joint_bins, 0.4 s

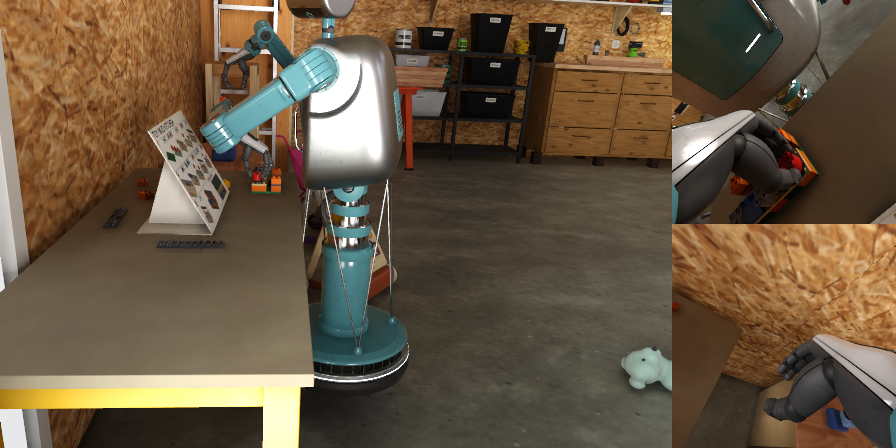R joints 62 54 -19 121 56 -108 40, 500 -329 1036, 0 0 -100, 100 -9 0, 40, tips 15 19 124, 21 74 125, 4 74 125. L joints 64 11 -76 94 91 -96 -89, 317 -6 784, 0 -3 -100, 98 20 0, 24, tips 15 -27 124, 21 -64 125, 4 -67 125. Torso joints 239. Base. Camera -236 1783 1223, 15 -94 -31, -98 -17 5

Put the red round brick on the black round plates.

128 128 128 128 128 128 128 107 128 128 128 128 128 128 128 128 128 127 128 127 126 127 129 126 21 129 119 124 128 133 126 128 132 126 128 128 128 128
